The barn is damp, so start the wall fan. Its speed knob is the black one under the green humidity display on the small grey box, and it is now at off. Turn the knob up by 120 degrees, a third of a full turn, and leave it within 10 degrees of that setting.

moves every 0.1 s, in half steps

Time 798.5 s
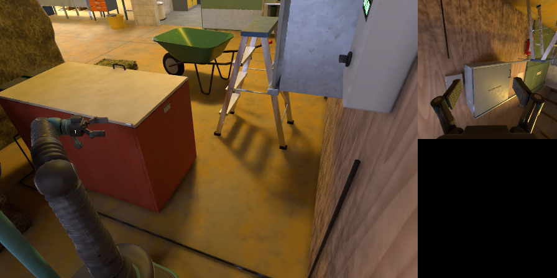C538 R387643465596517520478506597096e387624375

hold
R500496500
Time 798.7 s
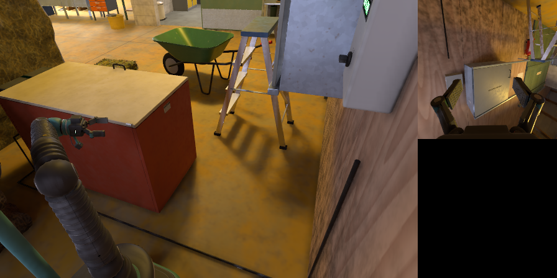C538 R387643465596517520478506597096e387624375

R500484500e500484500
R500468500e500466500
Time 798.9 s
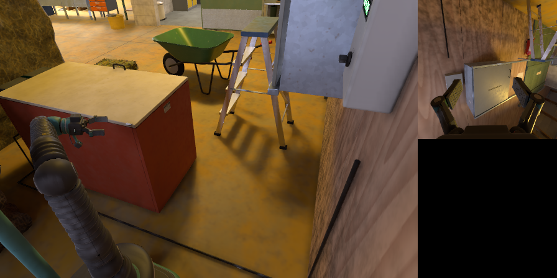C538 R387640465596517520478506597096e387623375

R500454500e500456500
R500446500e501456498
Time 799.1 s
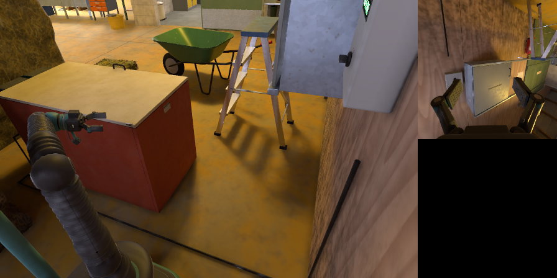C538 R387635465596517520478506597096e387618375

R500446500e501456498
R501454498e500456500
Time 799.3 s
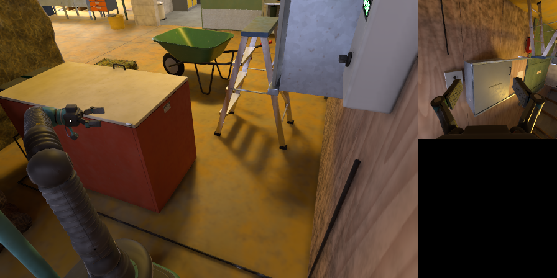C538 R387631465596517520478506597096e387614375

R500458500e500456500
R502458501e500456500
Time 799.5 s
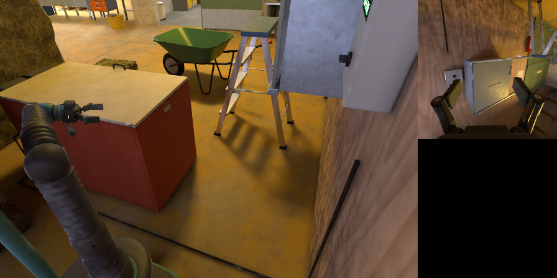C538 R387625465596517520478506597096e387609375

R502458501e500456500
R500458500e500456500
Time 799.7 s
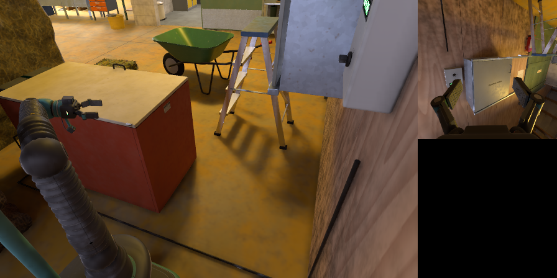C538 R387621465596517520478506597096e387604375

R500460500e500456500
R500472500e500458500
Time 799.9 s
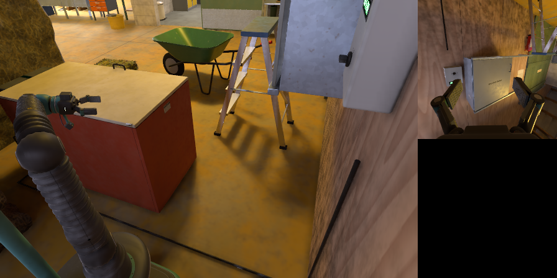C538 R387617465596517520478506597096e387600375

R500488500
hold
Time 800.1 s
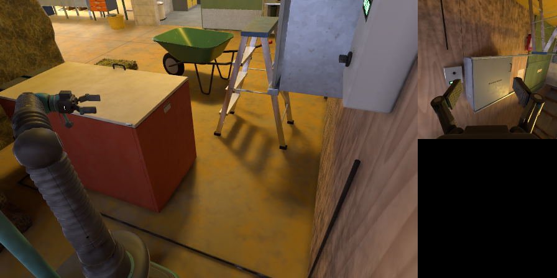C538 R387616465596517520478506597096e387597375

hold
hold
hold
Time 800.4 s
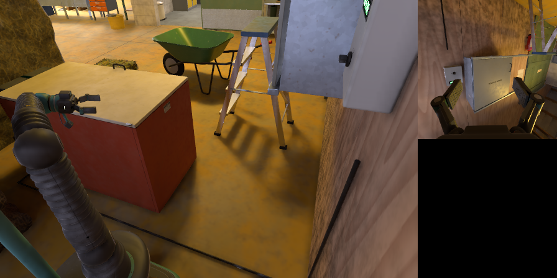C538 R387616465596517520478506597096e387597375

R525490490507502504500
R552480482514504507500
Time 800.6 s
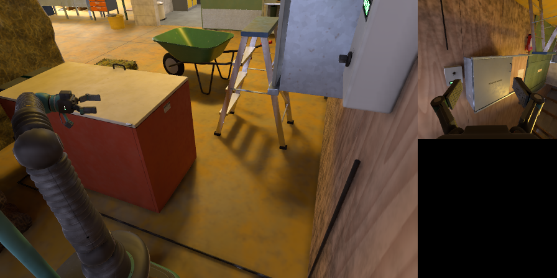C538 R388615465596518520479504598096e387597374

R580472471520506513500
R595470468527508514500
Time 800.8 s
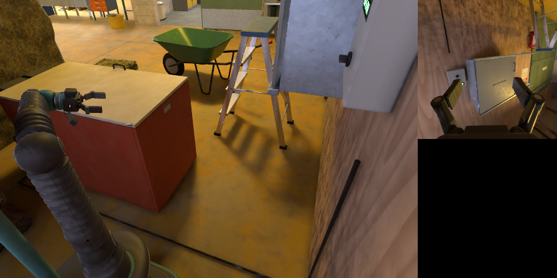C538 R396613462596520520481496598096e391597368

R604466464531512514500
R604466464531516514500
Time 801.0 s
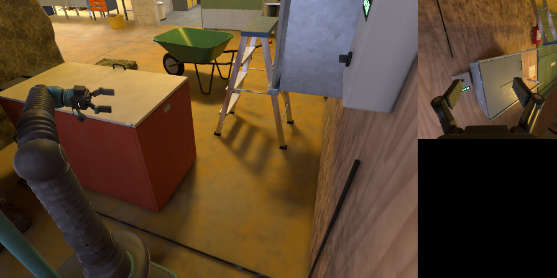C538 R407609458596523518485485598096e395597361

R604466464532518512500
R604466464531520509500
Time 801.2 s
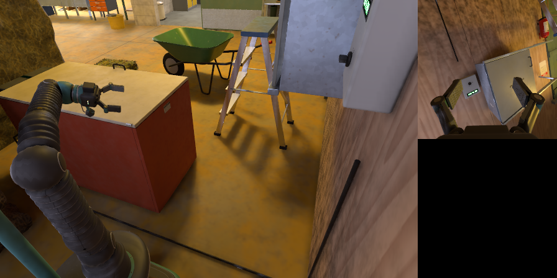C538 R418606454595526515493473596096e396597356

R604466464532522508500
R604466464531522505500
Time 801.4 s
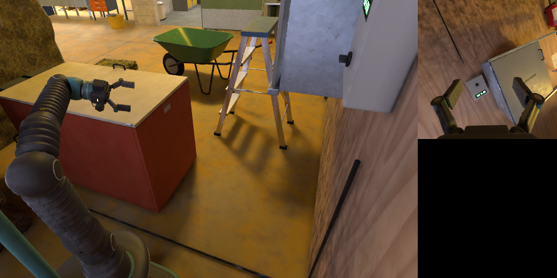C538 R429602451596527510501462593096e396598351

R604464464530524502500
R604464464529526501500
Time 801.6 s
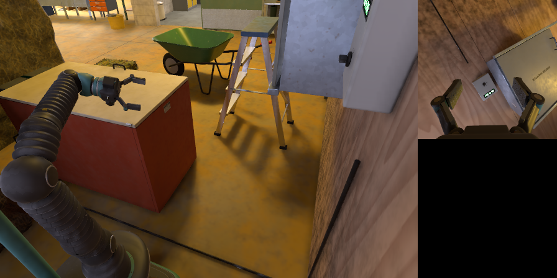C538 R440599447596528505509452587096e394598349

R606466465530528499500
R606466465529528497500
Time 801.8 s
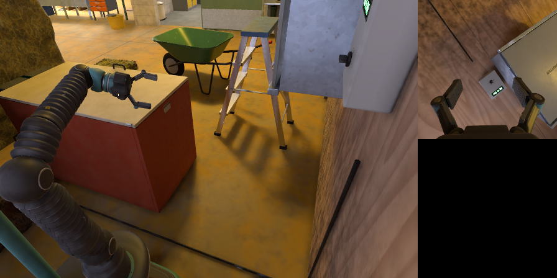C538 R451595443596528498518443580096e391598349

R606466465528526494500
R604466464526526493490
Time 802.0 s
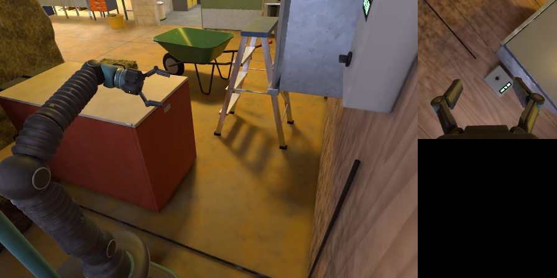C538 R463592439596527492524435572096e389598352

R604466464526526493500
R606466465524524492481
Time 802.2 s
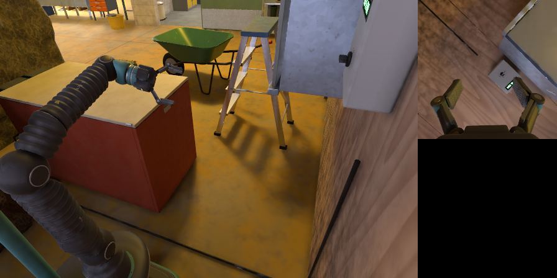C538 R473588435595526485530428563095e388597355

R606464465523522490500
R606466465523522487485
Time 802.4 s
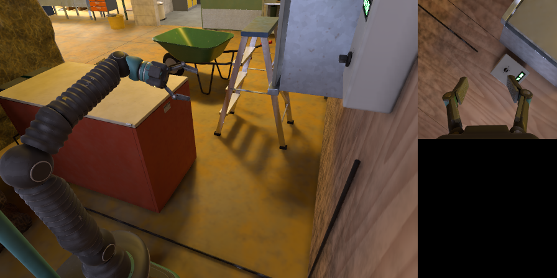C538 R484584431595525480532422554077e388597360

R605466466523520487500
R607466467523518487490
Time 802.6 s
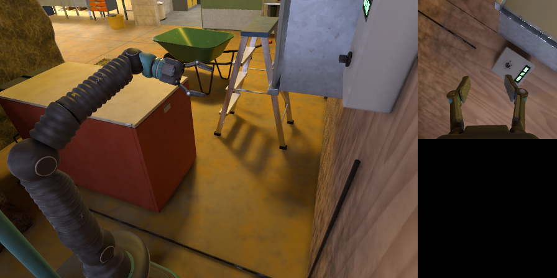C538 R495581428594523475532417545068e390597365

R608464465522516484500
R608466465522516484490
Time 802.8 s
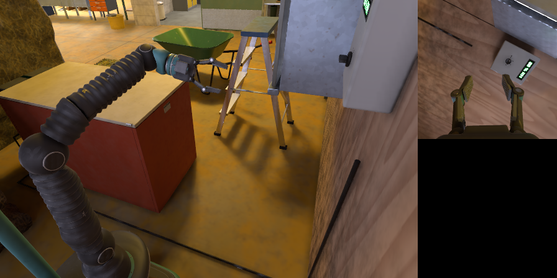C538 R507577424593520471531412536060e394597370

R606466465520514483500
R607466467521512481491
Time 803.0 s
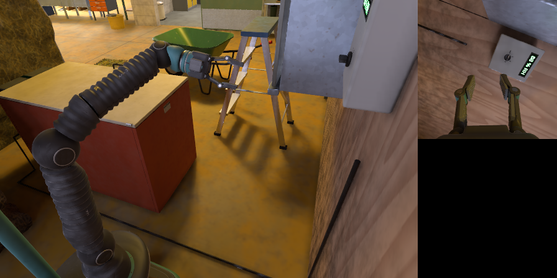C538 R515574421593519468529409530050e400597375

R607466467519510481500
R607466467519508481491
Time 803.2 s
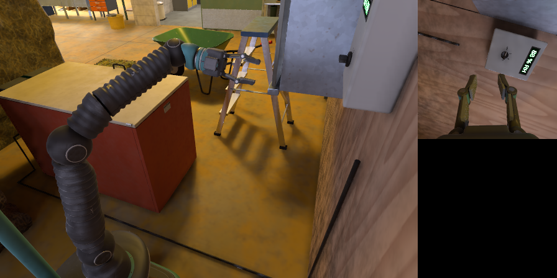C538 R528570416592514465523405520043e406598379

R608466465520508479500
R607466467519506476500
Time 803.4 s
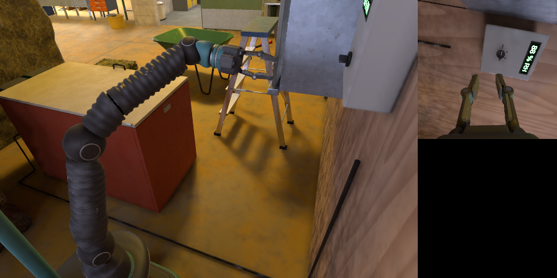C538 R539566412592511463516402512034e414600383

R595470472516504477500
R580474476515504480500
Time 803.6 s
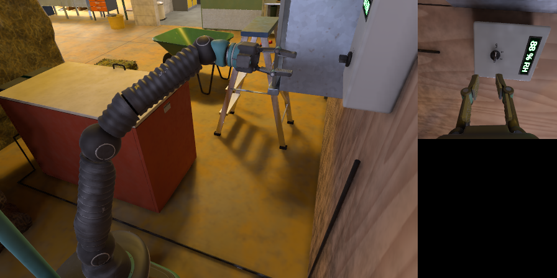C538 R548563410592507462510401507034e423603386

R561480482510502485500
R544488489506500488500
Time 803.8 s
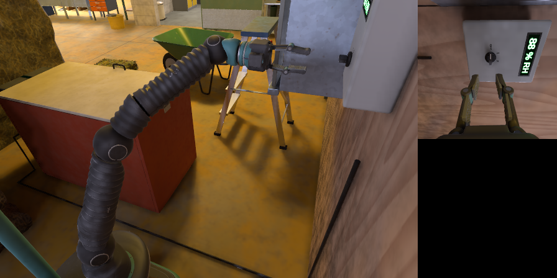C538 R556561407592503461504400502034e429606388

R523492494
R509498500502500496500
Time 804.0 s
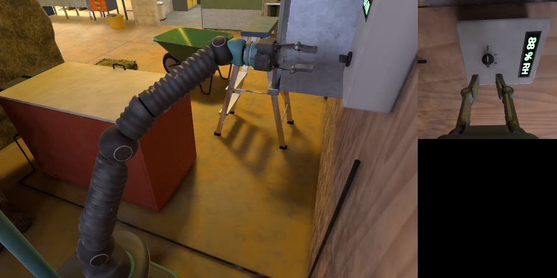C538 R559560406592500461501400500034e432607389

hold
hold
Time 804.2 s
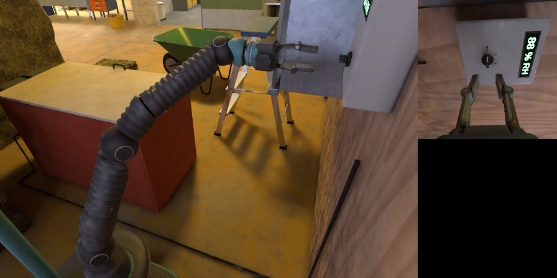C538 R559559406592500461500400500034e432607389

hold
R521500499498498499500
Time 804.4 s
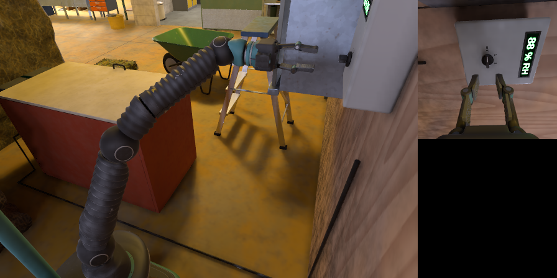C538 R559560406592500461500400500034e432607389

R542498497497498496500
R561502495498496495500
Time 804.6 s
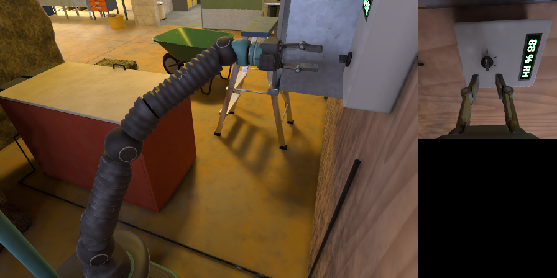C538 R564559406592499462499400501034e436609390

R559498494498496495494
R553498493498496495500
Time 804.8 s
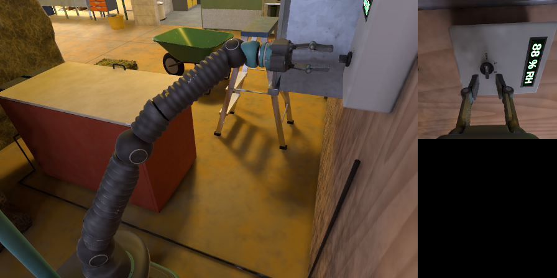C538 R570559405593497463497400501034e442613391

R541498494497498496488
R526498493
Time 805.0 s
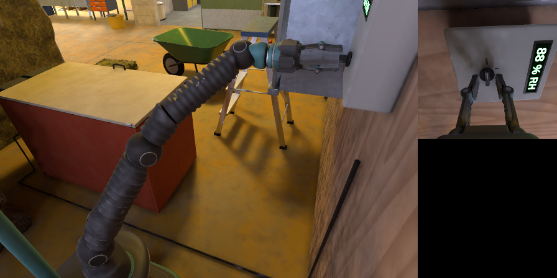C538 R574559405593496464496400501034e448616393

R517500493
hold
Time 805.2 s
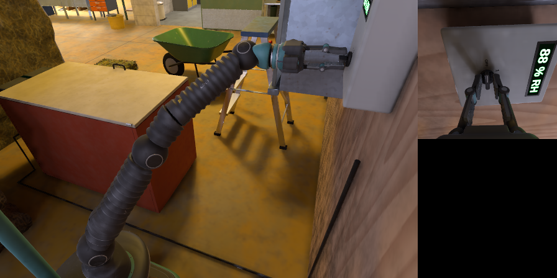C538 R576559404593495464496400502022e451619393

hold
hold
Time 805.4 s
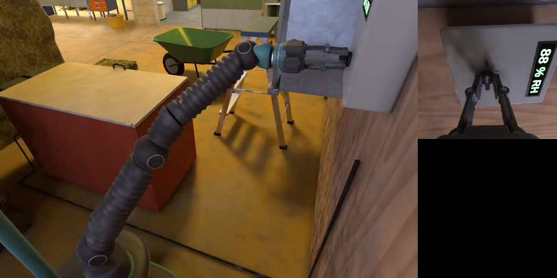C538 R577559404593495464496400502022e451619393

R500500500500500500478
hold
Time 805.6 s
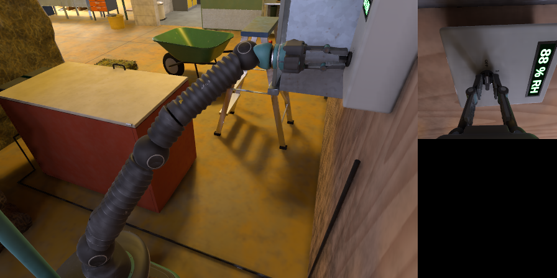C538 R577559404593495464496400502014e451619393

hold
R500498500
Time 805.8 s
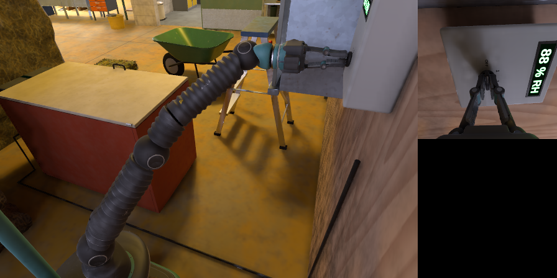C538 R577559404593496464496400502009e451619393

hold
hold
